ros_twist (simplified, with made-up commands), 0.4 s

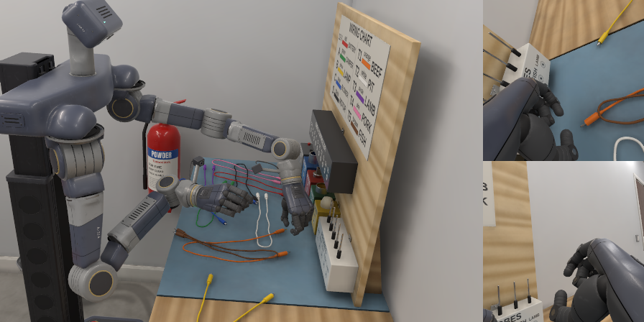R 501 -154 208, 94 -4 -35, 22 -69 69, 11, tips 17 29 106, 18 66 108, 6 43 74, -10 40 66, -21 39 60. L 621 -51 74, -2 2 -100, -40 92 2, 11, tips 17 -28 106, 18 -65 108, 6 -44 74, -10 -40 66, -21 -39 60. Base. Camera 468 -1156 786, 0 91 -41, 100 3 7

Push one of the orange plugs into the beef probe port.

right_twist: {linear: {x: 0.000, y: 0.000, z: 0.000}, angular: {x: 0.00, y: 0.00, z: 0.00}}
right_gripper: {position: 0.011}
right_thumb: {thumb_x: 0.000, thumb_y: 0.000, thumb_z: 0.000}
right_index: {index_x: 0.000, index_y: 0.000, index_z: 0.000}
right_middle: {middle_x: 0.000, middle_y: 0.000, middle_z: 0.000}
right_ring: {ring_x: 0.000, ring_y: 0.000, ring_z: 0.000}
right_little: {little_x: 0.000, little_y: 0.000, little_z: 0.000}
left_twist: {linear: {x: 0.038, y: -0.008, z: -0.021}, angular: {x: -0.03, y: -0.01, z: -0.03}}
left_gripper: {position: 0.010}
left_thumb: {thumb_x: -0.001, thumb_y: -0.001, thumb_z: -0.002}
left_index: {index_x: 0.000, index_y: -0.003, index_z: 0.001}
left_middle: {middle_x: -0.001, middle_y: 0.000, middle_z: -0.001}
left_ring: {ring_x: 0.000, ring_y: 0.000, ring_z: 0.000}
left_little: {little_x: 0.000, little_y: 0.000, little_z: 0.001}
cmd_vel: {linear: {x: 0.000, y: 0.000}, angular: {z: 0.000}}
